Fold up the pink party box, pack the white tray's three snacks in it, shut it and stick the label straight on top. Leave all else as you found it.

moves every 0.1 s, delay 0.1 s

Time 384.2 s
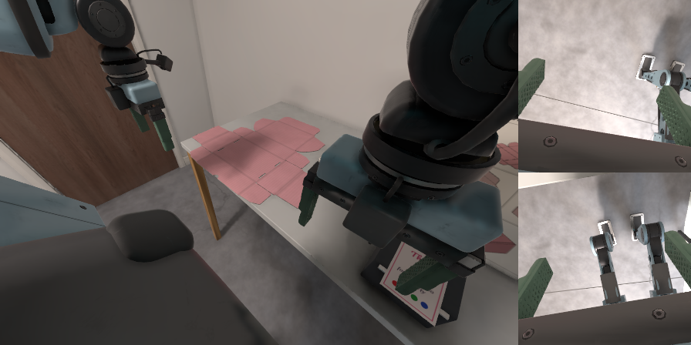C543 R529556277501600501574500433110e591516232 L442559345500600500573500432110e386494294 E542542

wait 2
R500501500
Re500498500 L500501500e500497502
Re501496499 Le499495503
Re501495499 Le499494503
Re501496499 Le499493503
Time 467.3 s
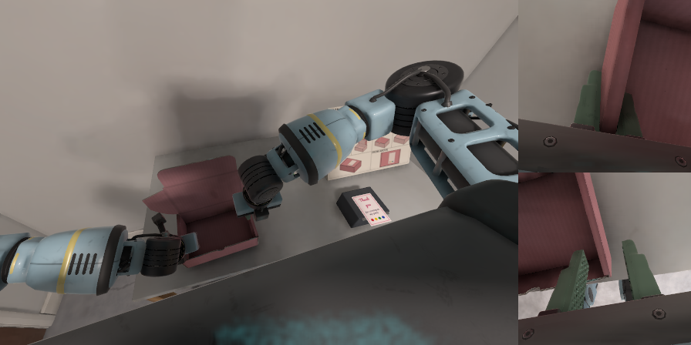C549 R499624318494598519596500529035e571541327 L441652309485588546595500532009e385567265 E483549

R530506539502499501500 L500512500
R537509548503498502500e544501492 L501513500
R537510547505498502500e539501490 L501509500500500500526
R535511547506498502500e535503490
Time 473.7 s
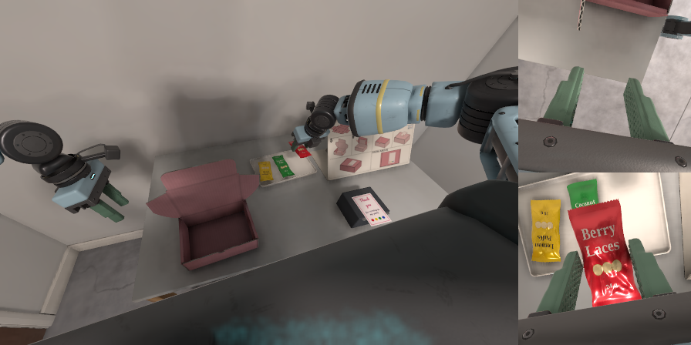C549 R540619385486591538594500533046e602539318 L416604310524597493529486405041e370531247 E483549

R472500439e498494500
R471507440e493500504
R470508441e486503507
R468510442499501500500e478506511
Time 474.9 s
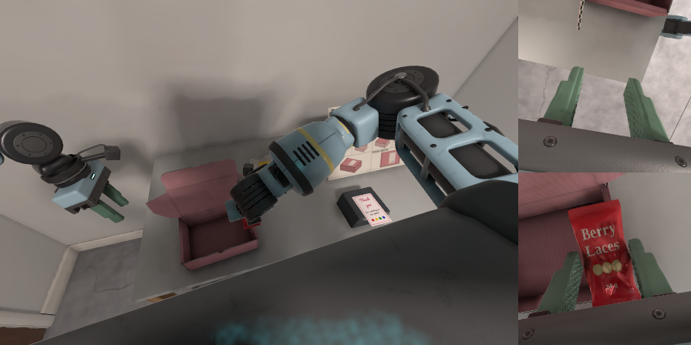C549 R489625320487591539595500532046e561544328 L416604310524597493529486405041e370531247 E483549

R446533484e443530486
R454543488500501501500e452535482
R464550491e462538480
R479548494e477534484
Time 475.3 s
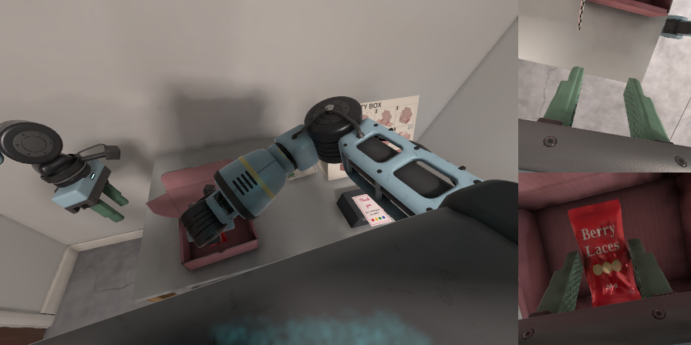C549 R465639314488592538595500531046e536556322 L416604310524597493529486405041e370531247 E483549

R491538498e488526489
R498523501
R500510501500500500513
hold
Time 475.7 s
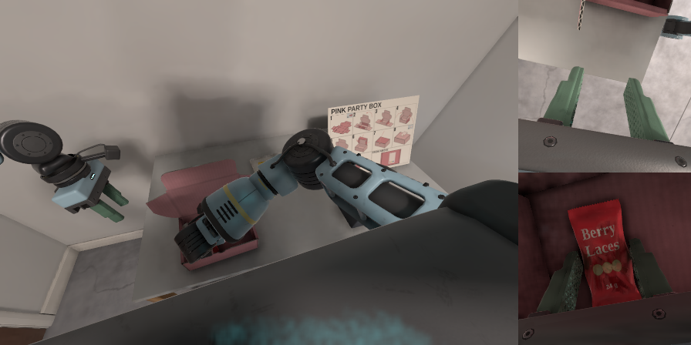C549 R459655312487591539595500531046e529567317 L416604310524597493529486405041e370531247 E483549

R501501500
hold
hold
hold
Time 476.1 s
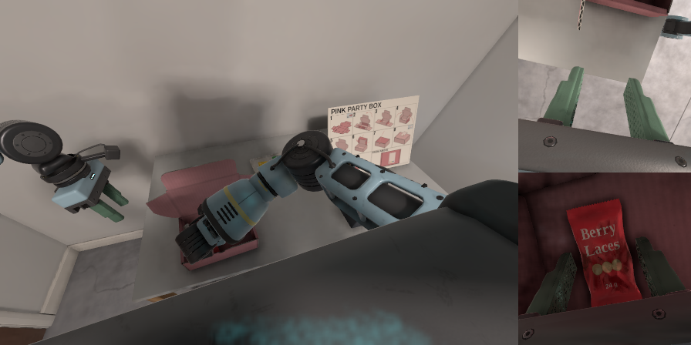C549 R459656312488592538595500531059e529568317 L416604310524597493529486405041e370531247 E483549

R512478505
R525457510e527468519
R538454515e539462521
R547464517e547467519
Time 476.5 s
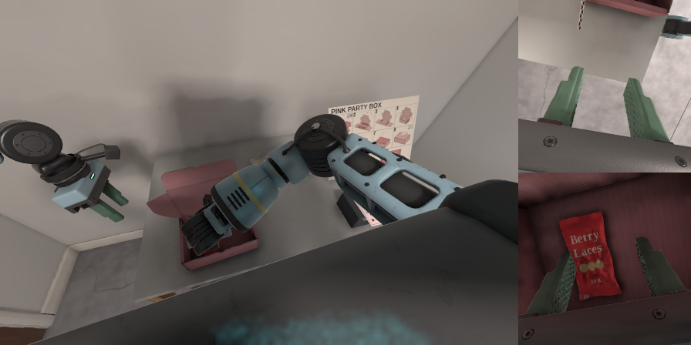C549 R466644315487591539595500531059e534562321 L416604310524597493529486405041e370531247 E483549

R552472521500501500500e553473516
R554477523500502500500e556476511
R555482525500504499500e558479505
R554487527500505499500e557483500
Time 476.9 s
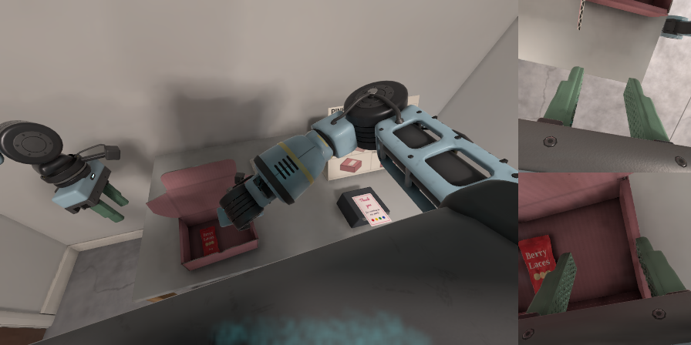C549 R489633323488591539596501529059e557549327 L416604310524597493529486405041e370531247 E483549

R553493531500505500500e556487496
R550498535500504500503e553490493
R544502542500504500500e544494491
R536507548500505500500e532498492
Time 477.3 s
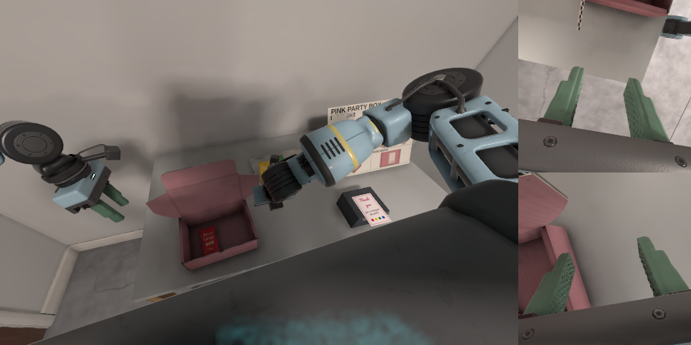C549 R511630337490591540597500523062e581543326 L416604310524597493529486405041e370531247 E483549

R524513554500505499500e514504496
R511515558500505499504e497507501
R499516559500504500500e482509505
R491517558500504500500e472513507
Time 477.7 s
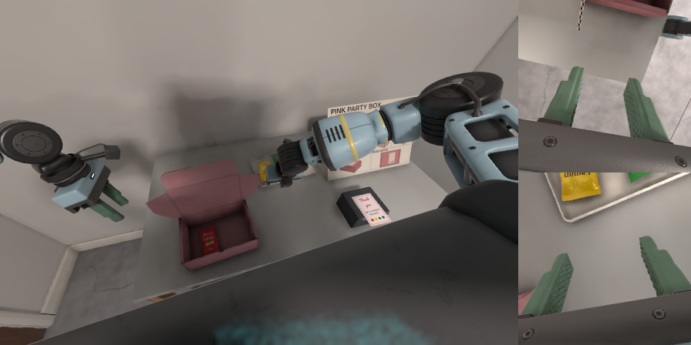C549 R520636361494592540599500515066e588544324 L416604310524597493529486405041e370531247 E483549

R484513557501504500500e464516507
R481512554500504500503e459519506
R480510548500503500500e459520503
R481509541501502500500
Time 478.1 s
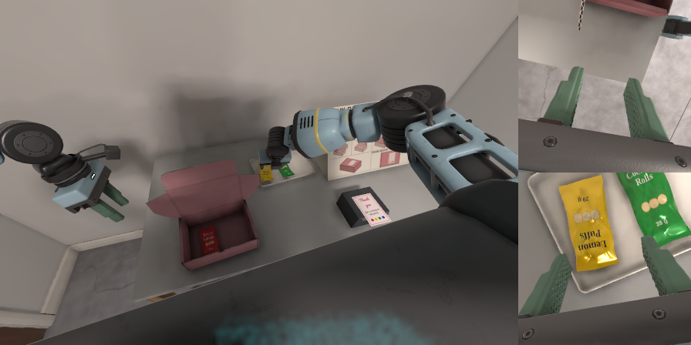C549 R514641385497592540600500509069e574551327 L416605310524597493529486405041e370531247 E483549

R482506536501501501500e465527497
R488505522e477521497
R495503507e491509499
hold
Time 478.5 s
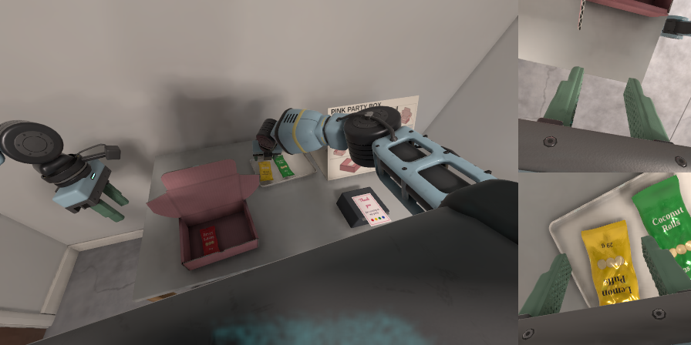C549 R509644398497592540600500508069e560560326 L416605310524597493529486405041e370531247 E483549

hold
hold
hold
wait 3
R500516500500499500500
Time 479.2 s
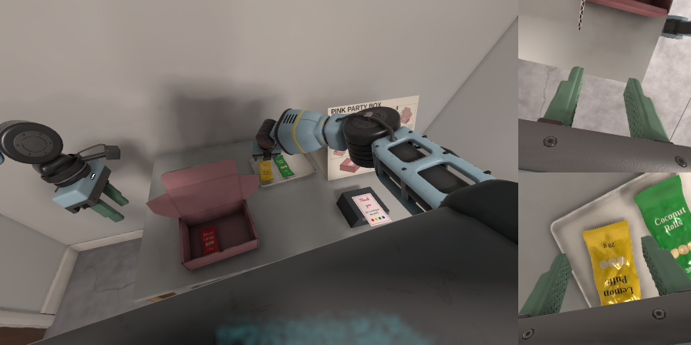C549 R508644398496591541600500508069e560561326 L416604310524597493529486405041e370531247 E483549

R501530500500497500500
R502531500
R500519501500499500497
R500510500500500500496
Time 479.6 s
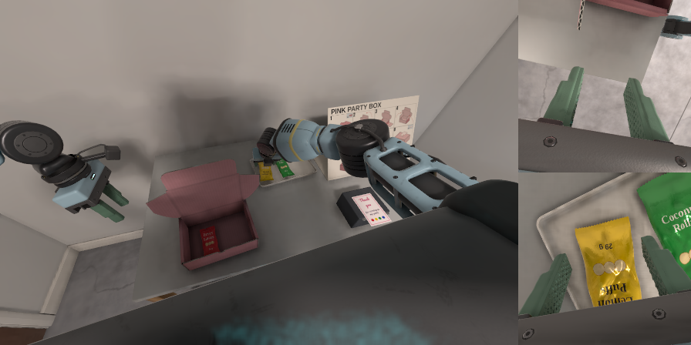C549 R509653398495591540599500511069e557567324 L416605310524597493529486405041e370531247 E483549

R500504499500500500497
R500501500
R500501500500500500497
hold
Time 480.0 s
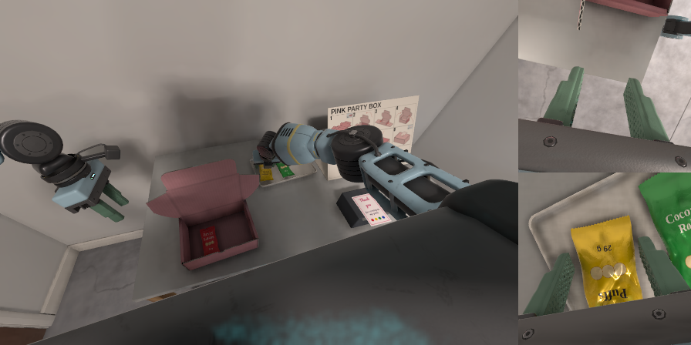C549 R509656398496591540599500511063e556570324 L416604310524597493529486405041e370531247 E483549

R500500500500500500497
hold
R500500500500500500497
hold
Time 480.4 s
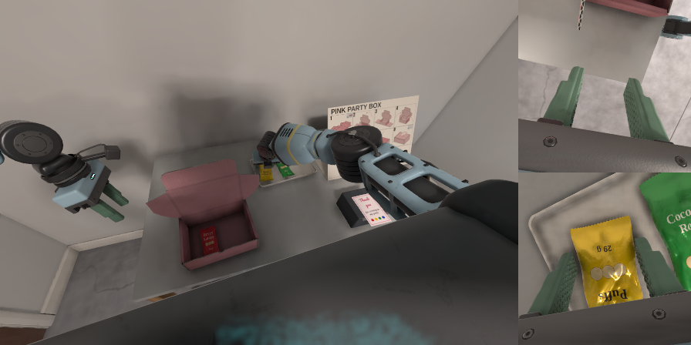C549 R509656398495591540599500511057e556570324 L416604310524597493529486405041e370531247 E483549

R500499500500500500497
R500483500
R500457500e518468509
R500439500e522456510
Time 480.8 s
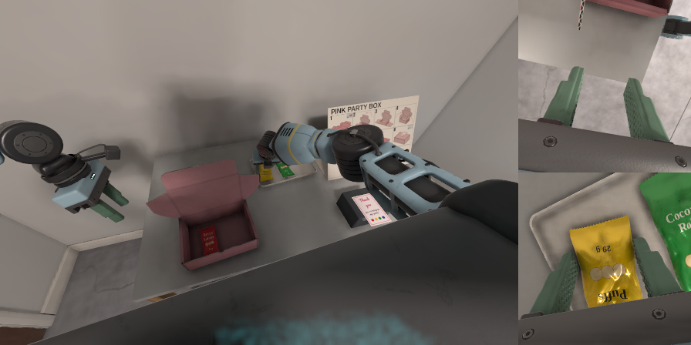C549 R509651398495591540599500511055e560563325 L416604310524597493528486405041e370531247 E483549

R500435498
R500437496499499500500
R499436496500498500500
R499436493500497500500e516462499
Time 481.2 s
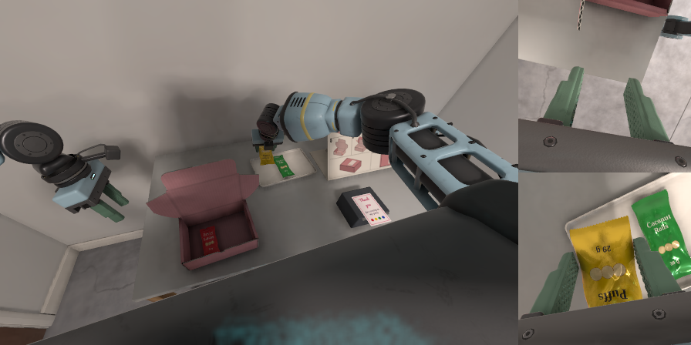C549 R509623397495591540599500512055e569547327 L416605310524597493529486405041e370531247 E483549

R499436490e514462497
R500440481499498500500e517464495
R501447470499497499500
R502458458500497499500
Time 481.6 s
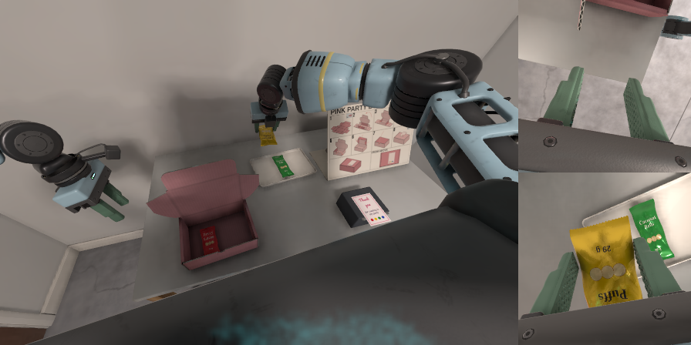C549 R508600392493591540599500515055e574535326 L416605310524597493529486405041e370531248 E483549

R502474447500498500500
R502488439499498500500e524484491
R499495436499497500500e518486492
R493500436e508490495
